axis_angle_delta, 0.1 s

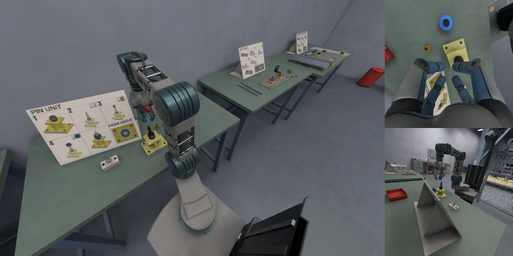R 502 -111 194, 1 0 -100, -27 96 0, 29, tips 0 -25 157, 24 0 157, 0 24 157, -24 0 157. Base. Camera -5 104 628, 47 -51 -72, -74 -68 0

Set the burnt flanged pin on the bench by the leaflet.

position: -2.3 2.2 -1.4; rotation: 0.04 1.00 0.00 0.7; gripper: 3.1; thumb: 0.0 0.0 0.0; index: 0.1 0.0 0.0; middle: 0.0 0.1 0.0; ring: -0.1 0.0 0.0
base: 0.0 0.0 0.0
